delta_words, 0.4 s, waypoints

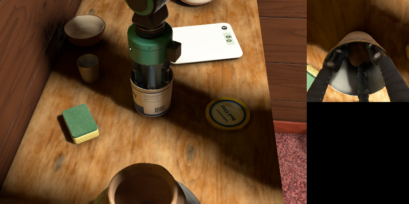R -20 703 689, 0 100 0, 86 0 51, 53. Camera 1656, -2 73 68, 100 2 0

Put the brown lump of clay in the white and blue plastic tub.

R up 99 open 1
